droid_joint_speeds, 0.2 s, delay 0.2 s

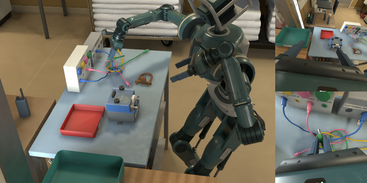R joints 38 81 -37 109 -106 71 25, 468 -429 102, 42 1 -91, 1 -100 -1, 14. L joints 62 73 8 141 -78 95 32, 315 252 402, 78 -35 -51, -47 -88 -12, 110. Torso joints 384. Base. Camera 718 1364 1189, -17 -78 -60, -97 25 -4

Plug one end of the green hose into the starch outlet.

[0.16, -0.43, -0.14, -0.36, -0.45, 0.24, 0.44, 1.00, 0.00, 0.00, 0.00, 0.00, 0.00, 0.00, 0.00, 0.00, 0.000, 0.000, 0.000, 0.00]
